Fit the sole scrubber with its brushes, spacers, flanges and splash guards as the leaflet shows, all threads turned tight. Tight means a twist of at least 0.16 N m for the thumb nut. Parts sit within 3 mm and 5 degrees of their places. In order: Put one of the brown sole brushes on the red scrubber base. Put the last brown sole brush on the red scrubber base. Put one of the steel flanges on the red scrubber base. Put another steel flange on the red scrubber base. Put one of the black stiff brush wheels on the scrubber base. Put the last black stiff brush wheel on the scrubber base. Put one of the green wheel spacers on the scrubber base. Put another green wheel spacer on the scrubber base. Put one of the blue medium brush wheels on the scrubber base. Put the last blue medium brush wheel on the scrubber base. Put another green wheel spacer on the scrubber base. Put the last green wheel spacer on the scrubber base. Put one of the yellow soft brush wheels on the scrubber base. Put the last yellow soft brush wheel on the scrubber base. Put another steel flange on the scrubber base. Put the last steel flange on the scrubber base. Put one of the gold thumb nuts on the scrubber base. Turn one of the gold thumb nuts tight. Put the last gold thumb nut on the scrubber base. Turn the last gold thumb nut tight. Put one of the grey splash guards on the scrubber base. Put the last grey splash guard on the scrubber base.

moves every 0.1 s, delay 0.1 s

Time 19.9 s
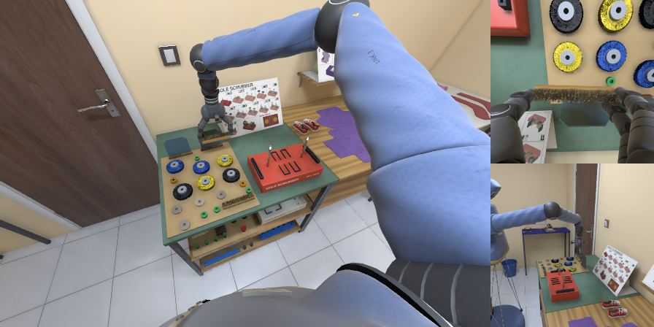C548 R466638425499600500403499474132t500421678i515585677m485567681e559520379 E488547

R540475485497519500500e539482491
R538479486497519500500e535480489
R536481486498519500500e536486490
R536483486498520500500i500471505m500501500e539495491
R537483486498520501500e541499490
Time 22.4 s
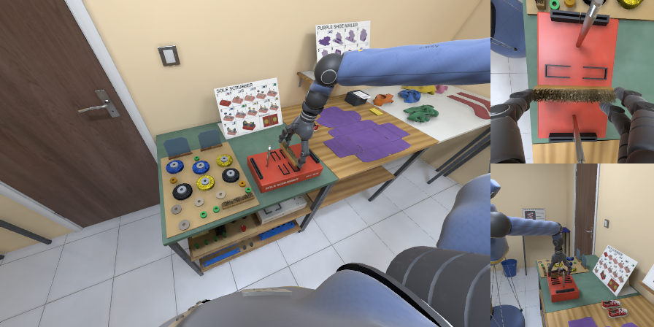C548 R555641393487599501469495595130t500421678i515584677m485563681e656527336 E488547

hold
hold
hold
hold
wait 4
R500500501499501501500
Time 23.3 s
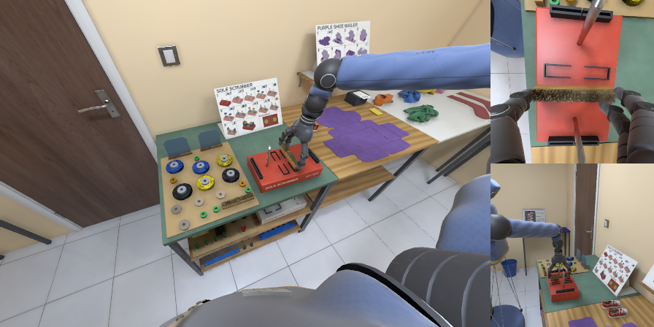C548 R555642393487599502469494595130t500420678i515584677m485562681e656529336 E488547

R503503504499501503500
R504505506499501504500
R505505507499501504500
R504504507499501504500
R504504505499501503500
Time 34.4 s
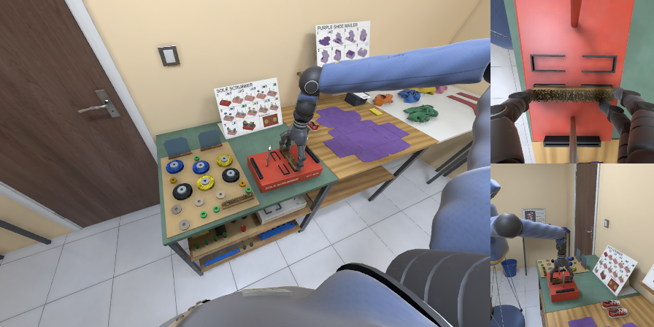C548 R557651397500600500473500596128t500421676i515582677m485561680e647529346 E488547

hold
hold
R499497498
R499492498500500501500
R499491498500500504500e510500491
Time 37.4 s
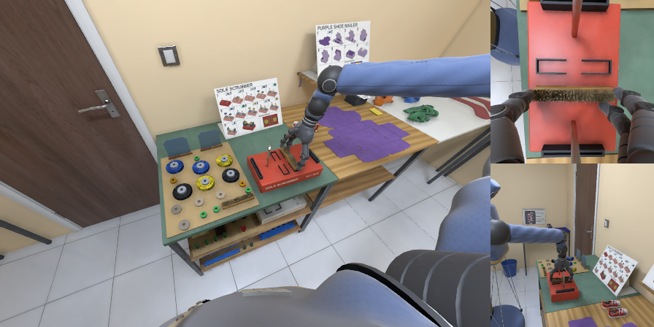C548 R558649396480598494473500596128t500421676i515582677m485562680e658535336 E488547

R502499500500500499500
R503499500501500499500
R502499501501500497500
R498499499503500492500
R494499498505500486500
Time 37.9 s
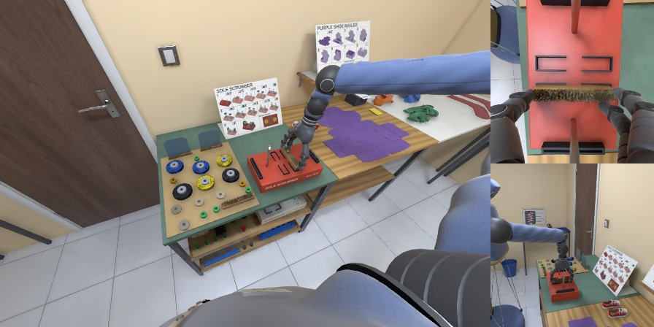C548 R559650397483598494473501596128t500421677i515582677m485561680e656533337 E488547

R493500498505500487500
R494501498504500490500
R497502498
R498502498
R499502498
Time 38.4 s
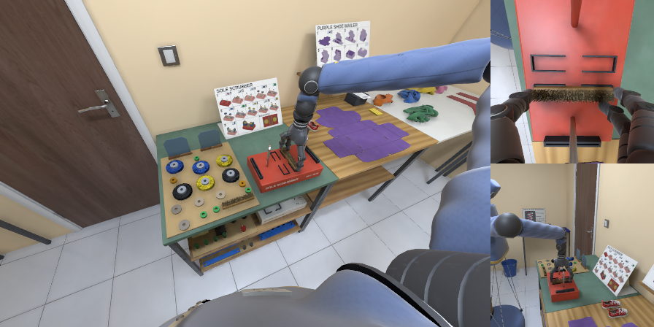C548 R557651397500600500473500596128t500421677i515582677m485561680e647529346 E488547

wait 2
Rt500511502i500482503
R499501498t500504501i500494502
R499500498t500499500i500501500m500501500
R499498498t500498500i500502500m500503500
R499491499t500497500i500503500m500504500
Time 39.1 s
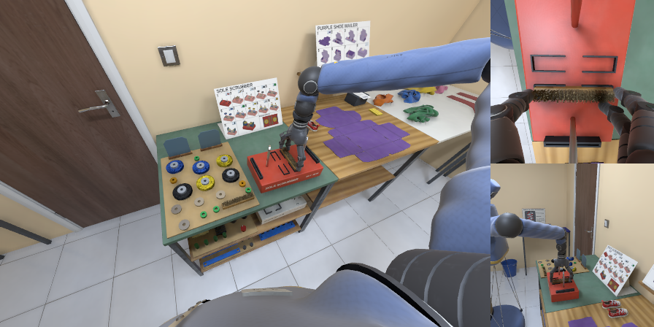C548 R557651397500600500473500596130t500420676i515583677m485561680e646529346 E488547

R498481498t500496500i500504500m500505500e502491496
R496468496t500492500i500507500m500520499e500484495
R493461493500499500500t500493501i500505501m500524499
R485463489500495500500m500521498
R477471483500491500500t500496500e488477502
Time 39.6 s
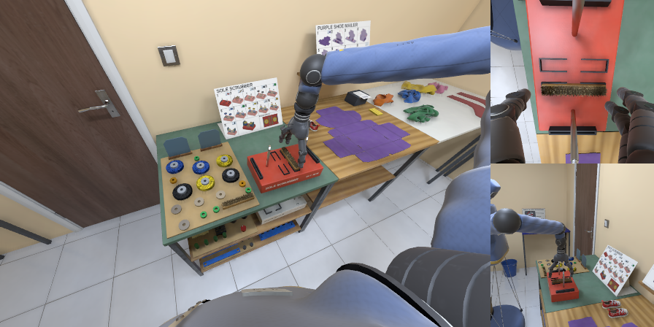C548 R556640395500600500472499596151t500412677i515591677m485579680e647523344 E488547

R471482479500486499500i500499501e481472506
R469490477500482499500m500502499e482479508
R472496478499481500500e485491509
R476499481499481500500e487496509
R478502482499481500500e488498509
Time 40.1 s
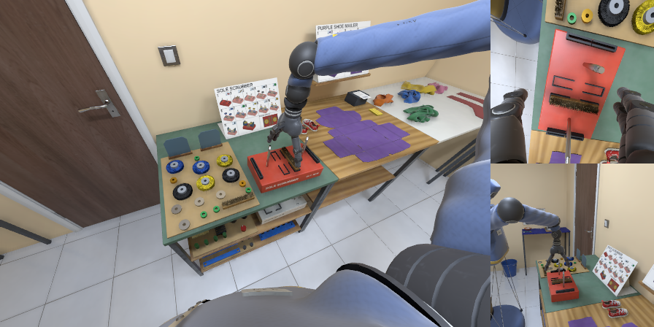C548 R543631386500600501449500586153t500408676i515591678m485590678e639512347 E488547

R477503482500481500500e487500510
R477504482500481500500e486499510
R477505482500481500500e486499510
R478506482500481500500e486501510
R478506483500481500500e484501511
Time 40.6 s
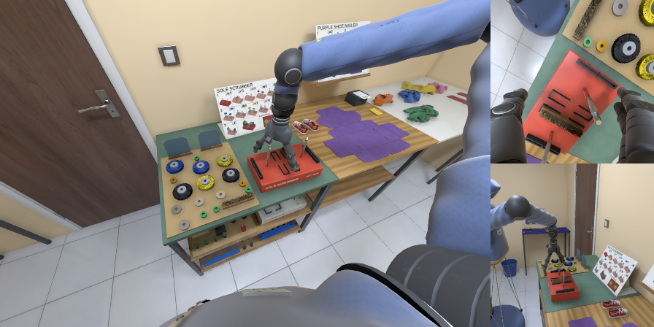C548 R531633377500600500422500563153t500407676i515591678m485591678e629510353 E488547

R478506483499481500500e484501511
R478506483499481501500e484502510
R479507483500481501500
R479507483500481500500
R478507482500481500500
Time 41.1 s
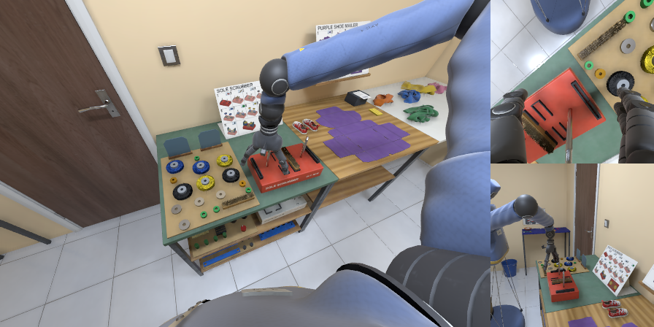C548 R520638368500600500405500532153t500407676i515591678m485591678e619509359 E488547

R477507483500481500500e483512513
R478507483500481500500e483512513
R479508483500481500500e480508512
R478508483500481500500e478504511
R477510481500481500500e475507512
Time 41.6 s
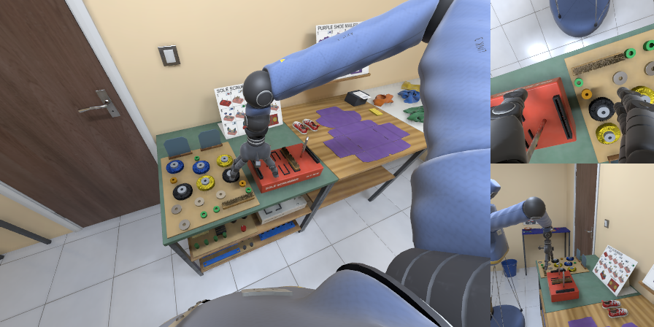C548 R509642360500600500400500497153t500407676i515591678m485591678e607512366 E488547

R473513479500481500500e470509514
R470517477500483501500e464510514
R471523477500487501500
R475525481500492500500
R485524488500496500500
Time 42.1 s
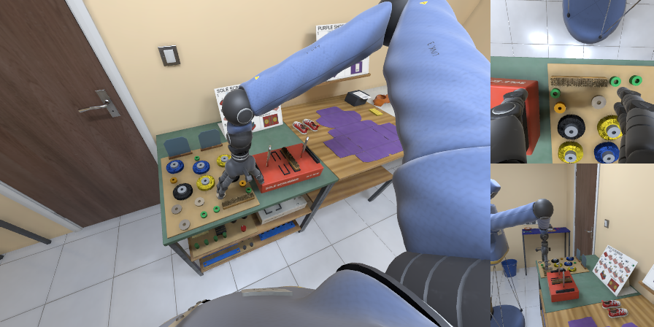C548 R494652349500600500407500464153t500408676i515591678m485591678e584518376 E488547

R493518494
R499509497
R500502498
hold
hold
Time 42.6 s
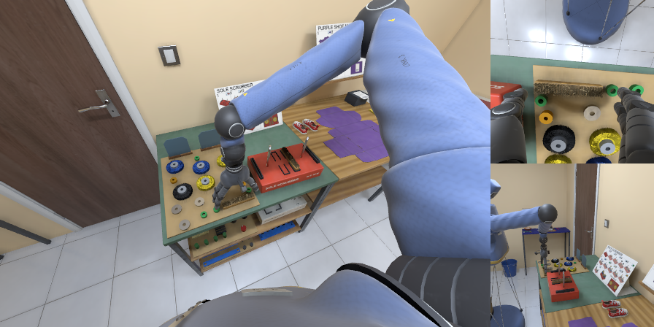C548 R491659346500600500407500463153t500408676i515591678m485591678e581523377 E488547

hold
R501501499500501500500
R502502499
R503503499500501500500
R502503499
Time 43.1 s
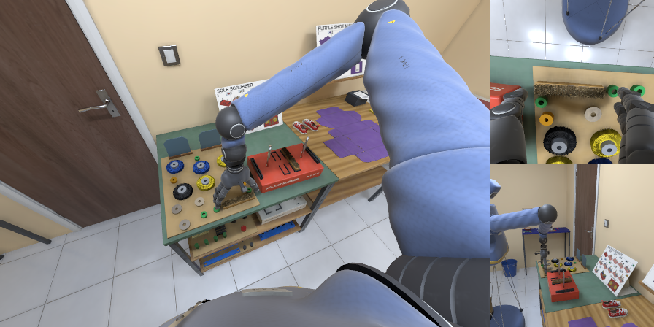C548 R492660346500600500407500463153t500408676i515591678m485591678e582524377 E488547

R501504499500501500500
R500504499
R500504499
R499503499
R499504499
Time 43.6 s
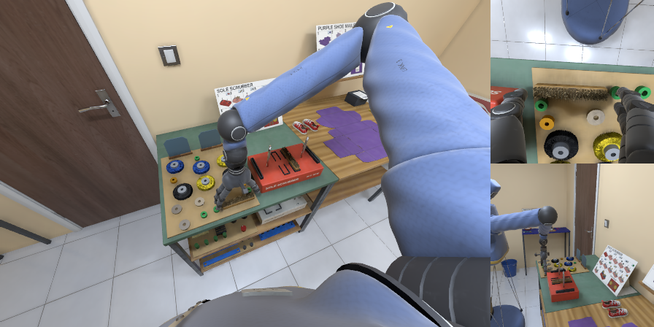C548 R492663346500600500407500464153t500408676i515591678m485591678e583526378 E488547

R499504499
R500504499e500503500
R500504499
R500504499
R499504499
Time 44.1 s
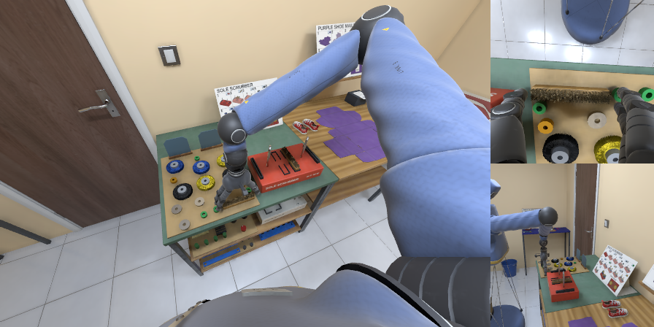C548 R493665346500600499407500464153t500408676i515591678m485591678e582527378 E488547

R499502499
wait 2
Rt500505500i500495500m500496500
Rt500512500i500488500m500488500
Rt500512500m500488500
Rt500507500i500490499m500489499
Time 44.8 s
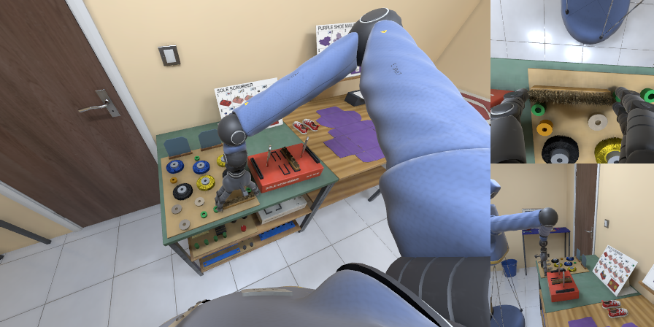C548 R492666346500600500407500464145t500415677i515583679m485583679e582528379 E488547

Rt500501502i500499501m500500501
Rt500503503i500498502m500500502
R500499499t500507502i500495502m500497502
R500493499m500494501
R499484499
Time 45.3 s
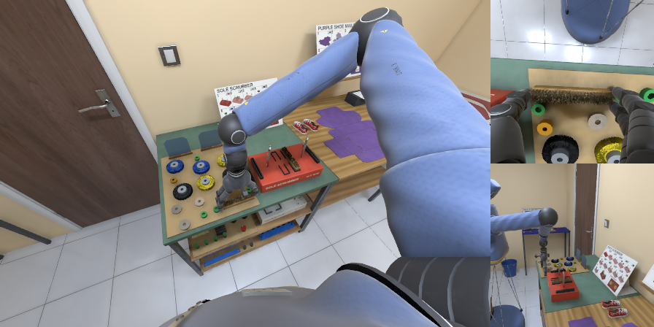C548 R492666347500600500406500465143t500416678i515582679m485581679e582528379 E488547

R500470500i500494501
R501458500500498500500t500507501e512468489
R503448502500494500500i500493501m500496500e518460485
R506445505499490499500t500509502m500495501e524461483
R509447509498485499500t500509502i500491502m500494501e527466481
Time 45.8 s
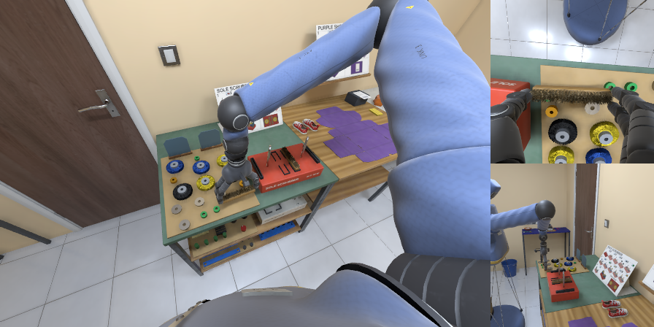C548 R493649347499600500408499461139t500418677i515580678m485579679e587515374 E488547

R512452512497482499500t500511502m500493501e527470480
R513458513497481498500t500512502i500490502m500492501
R515464514497480498500
R517469516497480498500t500513503i500488502m500491502
R519472519498481498500
